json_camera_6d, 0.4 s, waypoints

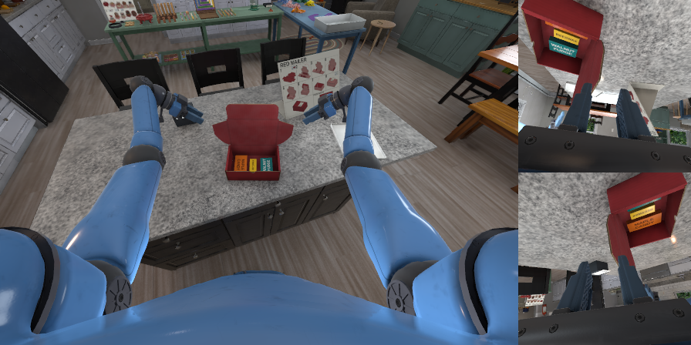R 214 -245 771, -68 26 68, -26 79 -56, 36. L -265 -245 771, 68 26 68, -25 -79 56, 34. Base. Head 0 55. Camera 1758, 0 -57 -82
{"right": {"position": [0.214, -0.245, 0.771], "rotation": [0.684, 0.557, 0.471, -0.255, 0.787, -0.561], "gripper": 0.036}, "left": {"position": [-0.265, -0.245, 0.771], "rotation": [-0.685, 0.555, 0.473, -0.254, -0.790, 0.558], "gripper": 0.034}, "base": [0.000, 0.000, 0.000], "head": [0.001, 0.961]}

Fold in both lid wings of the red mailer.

{"right": {"position": [0.155, -0.213, 0.817], "rotation": [0.695, 0.512, 0.504, -0.184, 0.805, -0.564], "gripper": 0.036}, "left": {"position": [-0.213, -0.216, 0.819], "rotation": [-0.698, 0.506, 0.506, -0.169, -0.804, 0.570], "gripper": 0.034}, "base": [0.000, 0.000, 0.001], "head": [0.002, 0.961]}
